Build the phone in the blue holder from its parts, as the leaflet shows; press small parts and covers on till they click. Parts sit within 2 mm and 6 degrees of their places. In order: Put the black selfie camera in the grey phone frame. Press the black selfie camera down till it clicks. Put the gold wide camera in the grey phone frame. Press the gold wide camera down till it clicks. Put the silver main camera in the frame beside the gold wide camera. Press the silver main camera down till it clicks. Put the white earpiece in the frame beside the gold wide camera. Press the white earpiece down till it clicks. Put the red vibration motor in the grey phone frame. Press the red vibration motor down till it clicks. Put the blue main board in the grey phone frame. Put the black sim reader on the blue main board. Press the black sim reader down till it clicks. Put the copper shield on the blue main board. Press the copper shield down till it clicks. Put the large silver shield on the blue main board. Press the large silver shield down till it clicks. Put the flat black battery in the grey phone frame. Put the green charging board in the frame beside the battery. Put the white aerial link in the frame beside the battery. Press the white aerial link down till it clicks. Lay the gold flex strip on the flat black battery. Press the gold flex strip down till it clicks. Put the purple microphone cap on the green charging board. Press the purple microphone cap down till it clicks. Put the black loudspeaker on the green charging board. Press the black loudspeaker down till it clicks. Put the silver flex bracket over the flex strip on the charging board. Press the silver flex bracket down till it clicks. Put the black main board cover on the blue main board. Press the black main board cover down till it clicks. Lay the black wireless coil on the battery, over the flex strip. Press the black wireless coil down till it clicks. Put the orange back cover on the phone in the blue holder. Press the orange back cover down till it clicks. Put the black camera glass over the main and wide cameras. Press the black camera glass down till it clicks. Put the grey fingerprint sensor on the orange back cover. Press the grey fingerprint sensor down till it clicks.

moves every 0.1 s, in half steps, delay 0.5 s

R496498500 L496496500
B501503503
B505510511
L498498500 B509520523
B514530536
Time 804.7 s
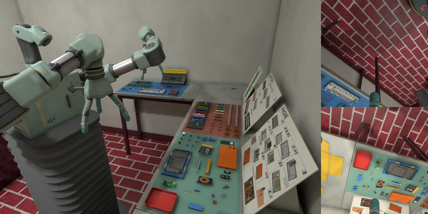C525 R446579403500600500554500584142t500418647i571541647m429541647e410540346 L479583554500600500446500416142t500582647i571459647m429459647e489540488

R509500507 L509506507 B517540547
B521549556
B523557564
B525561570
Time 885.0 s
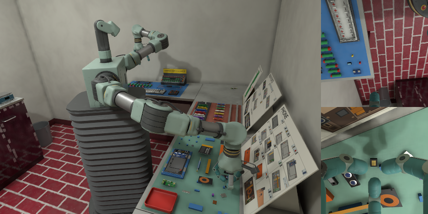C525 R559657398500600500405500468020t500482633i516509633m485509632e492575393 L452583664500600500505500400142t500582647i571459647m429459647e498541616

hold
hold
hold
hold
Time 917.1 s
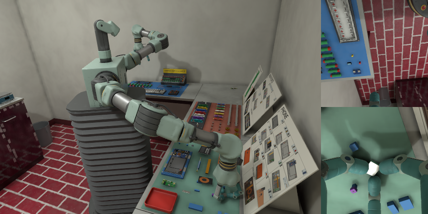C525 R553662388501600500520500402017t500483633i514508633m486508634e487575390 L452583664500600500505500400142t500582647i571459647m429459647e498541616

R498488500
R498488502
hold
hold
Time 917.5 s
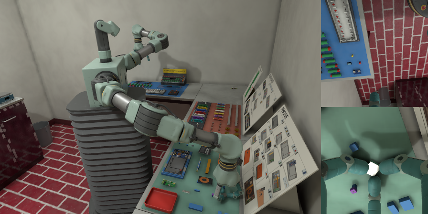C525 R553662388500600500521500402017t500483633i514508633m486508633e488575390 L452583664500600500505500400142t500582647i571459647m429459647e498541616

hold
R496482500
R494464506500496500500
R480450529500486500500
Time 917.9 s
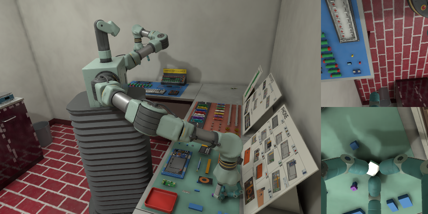C525 R553661388501600500521500402017t500483633i515508633m486508633e487575389 L452583664500600500505500400142t500582647i571459647m429459647e498541616

R466450557498472500500
R448464588498456502500e475462484
R437478607496446502500e479468487
R430490619496438502500
R428496623496434502500
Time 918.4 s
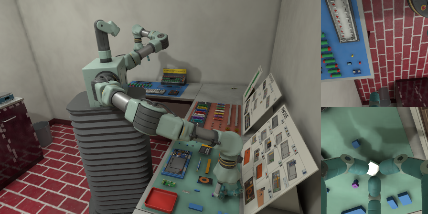C525 R553659388500600500521500402017t500483633i515508633m486508633e487573389 L452583664500600500505500400142t500582647i571459647m429459647e498541616

R430498623496432502500
R430498623496432504500
R430498621496434504500
R430498621498436504500
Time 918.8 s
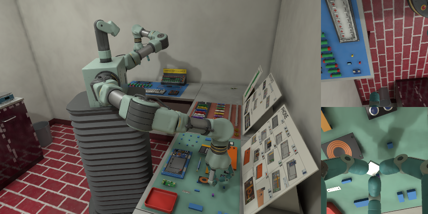C525 R547653398500600499537499407017t500483633i515508633m486508633e482567385 L452583664500600500505500400142t500582647i571459647m429459647e498541616

R434498613498444504500
R441502600498454504500
R457512571498472502500
R475522542500486502500
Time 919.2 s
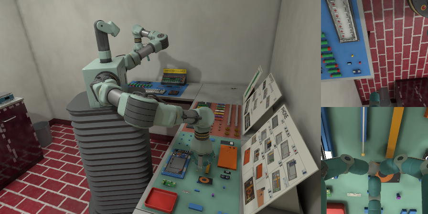C525 R534652421500600496573497432017t500483633i515508633m486508633e482565386 L452583664500600500505500400142t500582647i571459647m429459647e498541616

R489520517
hold
R498500498502500500500
R498498498
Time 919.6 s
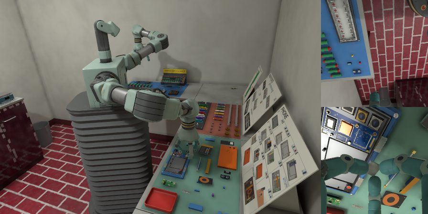C525 R523652441500600494592498461017t500483633i515508633m486508633e489563391 L452583664500600500505500400142t500582647i571459647m429459647e498541616

hold
hold
R498502500498500500500
R498506500
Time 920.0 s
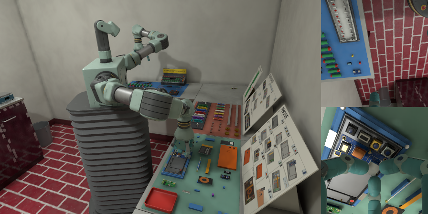C525 R520656446499600494594499467017t500483633i515508633m486508633e492565394 L452583664500600500505500400142t500582647i571459647m429459647e498541616

R498508500496500500500
R498506500
hold
R498500498
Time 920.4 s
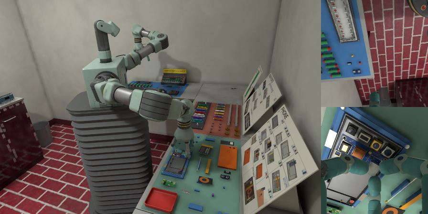C525 R520656446499600494594499467017t500483633i515508633m486508633e492565394 L452583664500600500505500400142t500582647i571459647m429459647e498541616

hold
hold
hold
hold
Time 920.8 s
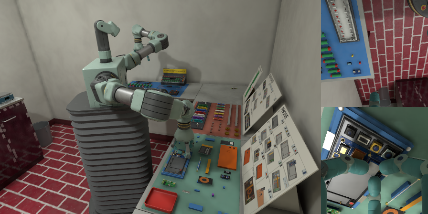C525 R520657446499600492594498467017t500483633i515508633m486508633e493566395 L452583664500600500505500400142t500582647i571459647m429459647e498541616

R498498498
hold
hold
R498500500498500502500
hold
R500502500
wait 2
Rt500501500i498500499m502498499
Ri499500500m501499500
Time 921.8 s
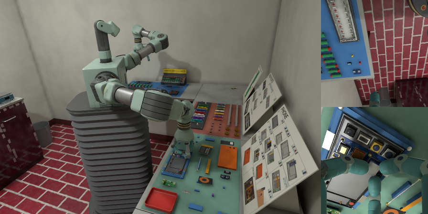C525 R520657446499600492594499467017t500483633i515508633m486508633e493566395 L452583664500600500505500400142t500582647i571459647m429459647e498541616

Rt500499500i501500500m499500500
Rt500498500i502501500m498501500
Rt500497499i503501500
Rt500498500m498502500
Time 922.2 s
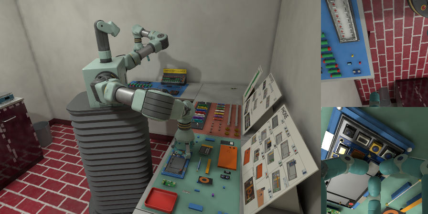C525 R520658446498600491594499467017t500483633i514507633m486508633e494566395 L452583664500600500505500400142t500582647i571459647m429459647e498541616

Ri502501501m499501500
Ri502501501
hold
hold
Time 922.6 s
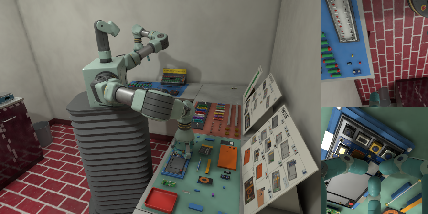C525 R520658446498600492594499467018t500482633i515508632m486508633e494566395 L452583664500600500505500400142t500582647i571459647m429459647e498541616

R498492500i502502501
R498488500t500505500i497499501m505497499
R496488500502500500500t500506499
R496492500504500500500i495498500
R496496498508500497500t500505500i495497500m505497500
R496496498508500497500i495497499
R494498498508500497500t500504500i495497499m504497500
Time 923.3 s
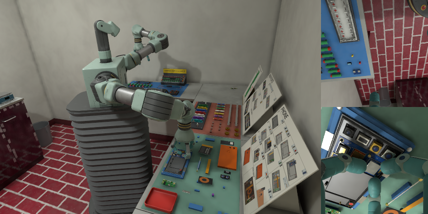C525 R520658446498600492594499467022t500480633i516509632m484509633e494566395 L452583664500600500505500400142t500582647i571459647m429459647e498541616

R496498500508500497500t500505500i495497500m505497500
R496498500508500497500t500505500i496498500m505497500
R496498500508500499500t500505500i496498500
R496502498t500501499i498499499m502499498
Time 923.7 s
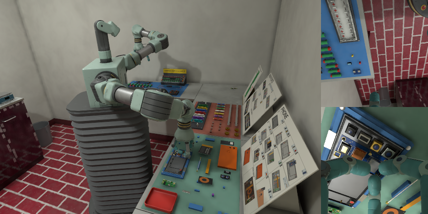C525 R520656446498600493594499467011t500486632i512507633m489506633e493566394 L452583664500600500505500400142t500582647i571459647m429459647e498541616

R496508498t500503498i495497497m505497496
R498512498
R498514500
R498514500
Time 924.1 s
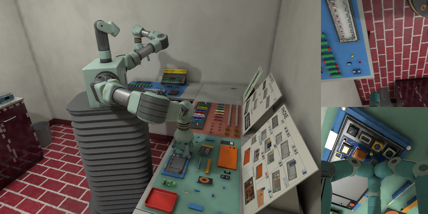C525 R520656446500600498594500467000t500491633i507504633m494504634e490567392 L452583664500600500505500400142t500582647i571459647m429459647e498541616

R498516500t500504497i494497496m506497496
R498518500t500506496i492496494m509495494
R498518500t500507496i491495494m510495494
hold
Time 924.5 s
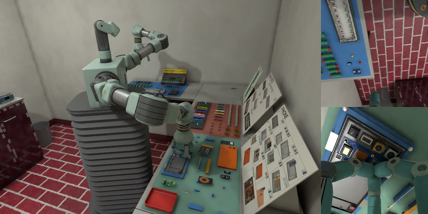C525 R519658446500600500594501467000t500492633i507504634m494503634e489568391 L452583664500600500505500400142t500582647i571459647m429459647e498541616

hold
R496506498
R496498498
R496490498
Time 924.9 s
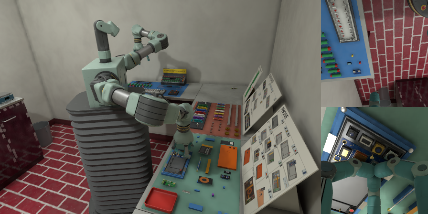C525 R520658446500600500594500467000t500493632i506503632m494503632e489568391 L451583664500600500505500400142t500582647i571459647m429459647e498541615

R498482500
R498474500
R498468500m509495493
R496466498
R498468500
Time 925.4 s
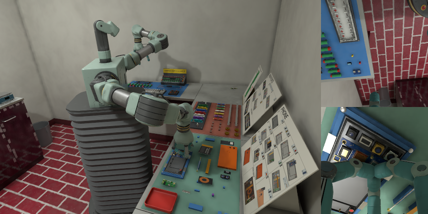C525 R520658446500600500594500467000t500493632i506503632m494503633e489568391 L452583664500600500505500400142t500582647i571459647m429459647e498541615

R498478500
Rt500502499i496498498m505498497
Rm504498497
Ri497498498
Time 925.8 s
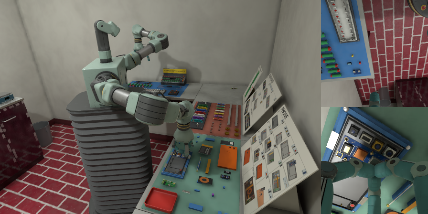C525 R520655446500600500594500467000t500493633i506503633m494503633e488566390 L452583664500600500505500400142t500582647i571459647m429459647e498541616

Rt500502498i497498497
R498496498
R498488498
R498482500
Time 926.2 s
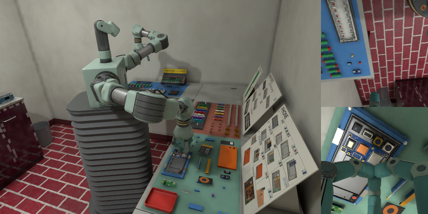C525 R519651446500600500594500467000t500493633i506503633m494503634e488564390 L452583664500600500505500400142t500582647i571459647m429459647e498541616

R498480500m504498497
R498482500
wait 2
Rt500502499
Rm504499497
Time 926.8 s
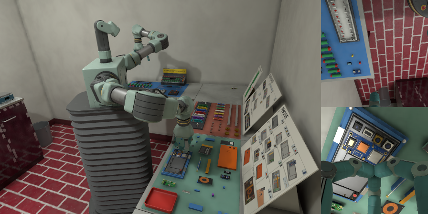C525 R519650446500600500594500467000t500492633i507504633m494503634e487564390 L452583664500600500505500400142t500582647i571459647m429459647e498541616

hold
Rt500501499i497498498
Rt500493505i505502505m496503505
Rt500474515i526515516m474516516
Rt500447518i544525517m451529517
Rt500442510i556532508m447531510
Rt500455500i538522500m461522499
Rt500474495i523514496m476513494
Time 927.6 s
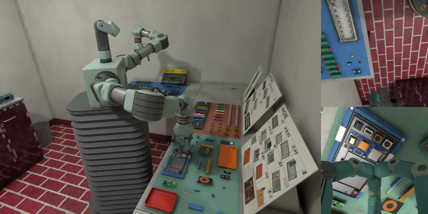C525 R519648446500600500594500467000t500492633i507504633m494504633e487563390 L452583664500600500505500400142t500582647i571459647m429459647e498541616

Rt500487496i511507496
Ri506504498
Rm498501499
R504498502500506498500t500512501i494497500m506496500
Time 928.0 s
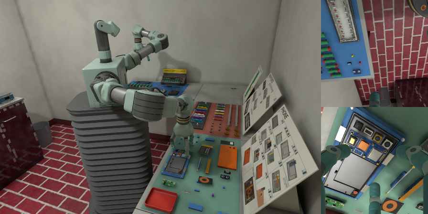C525 R519648446500600500594500467094t500444652i546526652m452528652e487563390 L452583664500600500505500400142t500582647i571459647m429459647e498541616

R517498507500520498500t500515500i490494500m510494500e517496515
R535498514500536500500i490495500m510494500
R558498522500550500500t500507499i491495499m509495499
R578500531500560500500t500505500i491495500m509495500
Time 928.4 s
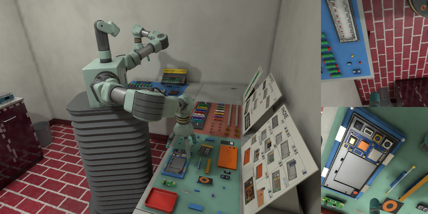C525 R519648446500600500594500467142t500418647i570540647m429541647e487563390 L452583664500600500505500400142t500582647i571459647m429459647e498541616

R595500537500564500500t500504500i491495500m509495500
R601500539500562500500t500505500i490494500m510494500
R595502537500554500500t500506500i491495500m510494500
R576506531500542498500t500507500i490494500m510494500
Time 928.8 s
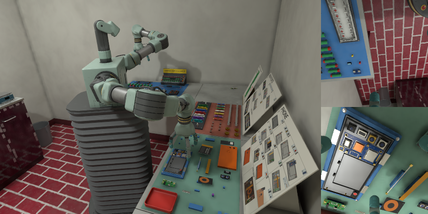C525 R522648447500600500591500458125t500431647i561535647m438535647e489562391 L452583664500600500505500400142t500582647i571459647m429459647e498541616

R547516519500524498500t500508500i490494500m510494500
R523518508t500508500i491495500m509495500
R506514502t500508500i496498500m504498500
R500504500502500498500t500508500i497498500m503498500
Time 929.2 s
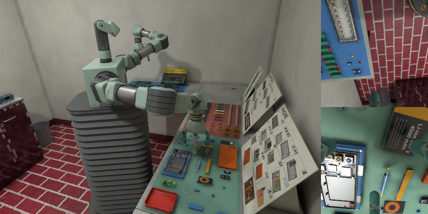C525 R537649453499600500570500429104t500437647i551529647m449529647e498564400 L452583664500600500505500400142t500582647i571459647m429459647e498541616

Ri499499500m501500500
Rt500502500i493496499m507496499
Rt500502500i499499500m501499500
Rt500503499i497498499m503498499
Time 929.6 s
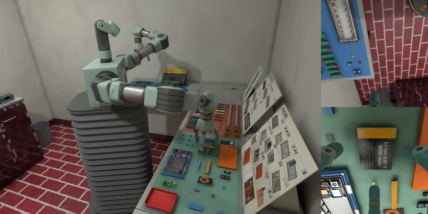C525 R548651457499600500556500417080t500447647i539523647m461522647e504567407 L452583664500600500505500400142t500582647i571459647m429459647e498541616

Rt500504500i502501500m498501500
R498502498
R498510498
R500518496t500501500
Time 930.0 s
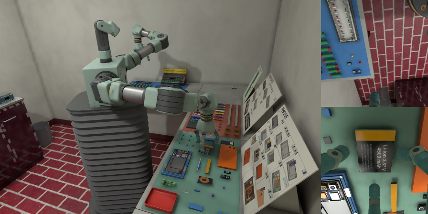C525 R548652457500600501556500417072t500454647i537521647m463521647e504567407 L452583664500600500505500400142t500582647i571459647m429459647e498541616

R500520496
R500518496
R498512498
R498508498
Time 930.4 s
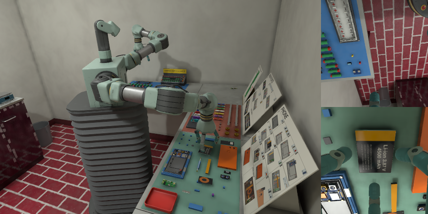C525 R548652457500600501556500417066t500457647i535520646m465520646e504567407 L452583664500600500505500400142t500582647i571459647m429459647e498541616

hold
hold
hold
Rt500503500i497499500m503499500
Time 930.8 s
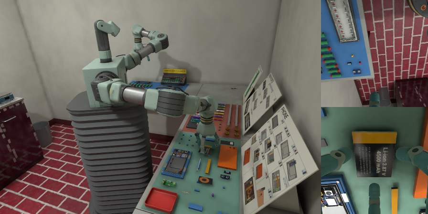C525 R548656457500600501556500417067t500458647i536520646m464520646e505569407 L452583664500600500505500400142t500582647i571459647m429459647e498541616

Rt500505500i496498500m504498500
Rt500505500i496498500
Rt500505500i496497500m504497500
Rt500505500i496497500m504498500
Rt500505500i496498500m504498500
Rt500505500i501500500m504498500
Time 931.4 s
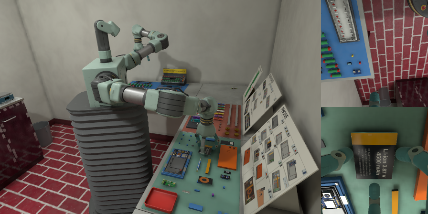C525 R548657457500600501556500417064t500460647i535520647m466520646e505570407 L452583664500600500505500400142t500582647i571459647m429459647e498541616

Rt500500499m504498500
Rt500500499i500500499m504498500
Rm504498500
Rt500503500i496498499m502498499
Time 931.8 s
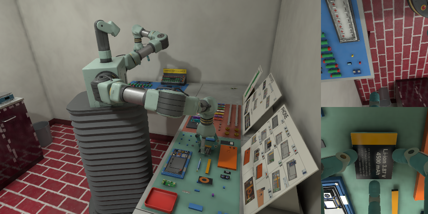C525 R548657457500600501556500417054t500466647i531518647m470517646e505570408 L452583664500600500505500400142t500582647i571459647m429459647e498541616

Rt500507499i492495499m506496498
Ri492495498
hold
R498496500
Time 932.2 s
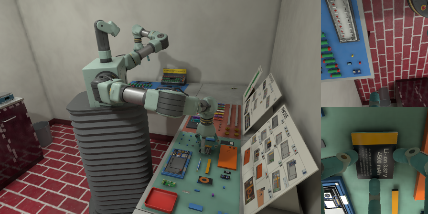C525 R548656456500600501556500417052t500466646i532519647m474515647e505570407 L452583664500600500505500400142t500582647i571459647m429459647e498541616

R498494500
R498492500
R498488500
R498488498
R498490498
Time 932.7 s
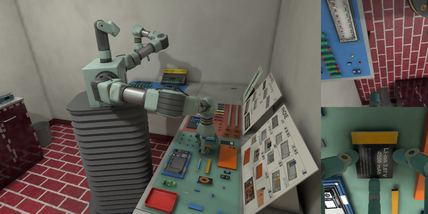C525 R548656457500600501556500417050t500467647i531519647m474515647e505570407 L452583664500600500505500400142t500582647i571459647m429459647e498541616

hold
hold
hold
R496482498
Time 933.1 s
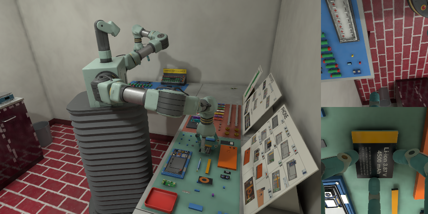C525 R548656457500600501556500417050t500467647i531519647m475514646e505570407 L452583664500600500505500400142t500582647i571459647m429459647e498541616

R489466493
R464458476500498500500
R435464456500496500500
R405480436500494500500
R391490425500492500500
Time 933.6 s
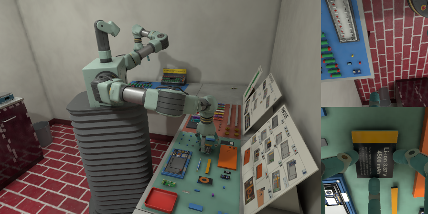C525 R548655457500600501556500417050t500467647i531519647m475514646e505569407 L452583664500600500505500400142t500582647i571459647m429459647e498541616

R382496420500490500500
R382498422500490500500
R389500428500490500500
R401504437500492500500
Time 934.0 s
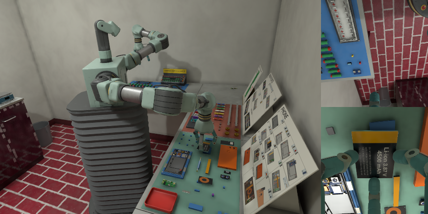C525 R544650454500600500556500417050t500467647i531519647m475514646e501566403 L452583664500600500505500400142t500582647i571459647m429459647e498541616

R429514455
R458522473
R481520489
hold
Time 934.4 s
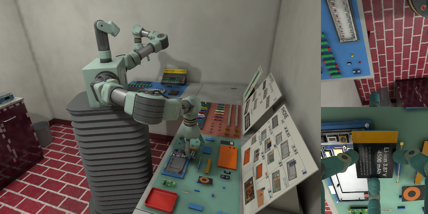C525 R525649441501600501561500421050t500467647i531519647m475514646e485565388 L452583664500600500505500400142t500582647i571459647m429459647e498541616

hold
hold
hold
R498502500
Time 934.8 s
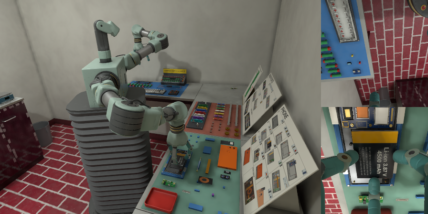C525 R511651432501600501564500423050t500467647i531519647m475514646e471568379 L452583664500600500505500400142t500582647i571459647m429459647e498541616

R498506500
R498508500500498500500
R498506500
hold
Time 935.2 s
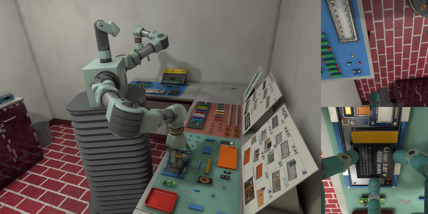C525 R511652432501600501564500423050t500467647i531519647m475514646e470569379 L452583664500600500505500400142t500582647i571459647m429459647e498541616

hold
hold
hold
R498496502502502498500
